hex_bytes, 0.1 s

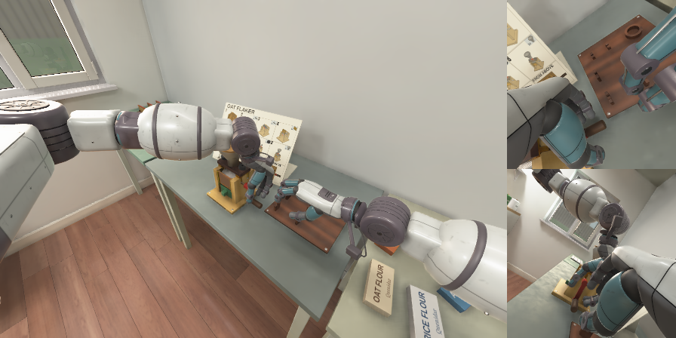R 105 445 400, -46 79 41, -59 -61 52, 45, tips 21 26 153, 30 91 155, 6 91 154. L 10 493 492, -22 94 -26, -59 -34 -73, 54, tips 21 -21 153, 30 -95 154, 6 -96 154. Base. Head 22 37. Camera 573, 0 60 80, 100 0 0

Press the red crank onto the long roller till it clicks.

8008008008008008009EB8008008008008008008008008008117F382780080080089B800800800800800800800800800800800800800800
